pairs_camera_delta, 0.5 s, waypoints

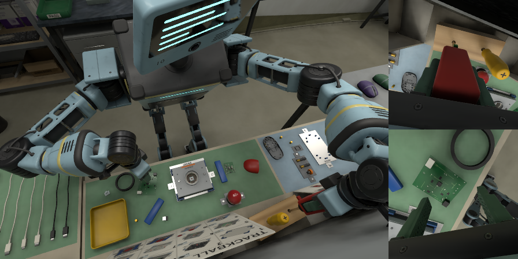R -198 157 668, -2 53 85, -78 -54 31, 72. L 324 193 485, -4 51 86, -91 33 -24, 42. Base. Camera 727, 3 -52 -85

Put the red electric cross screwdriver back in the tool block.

R: position x=+0 y=+0 z=+0 | L: position x=-1 y=+4 z=+6 rotation rx=-0.2 ry=+0.0 rz=-0.1 grip=-13 | base forward=+0 left=+0 turn_left=+0.0
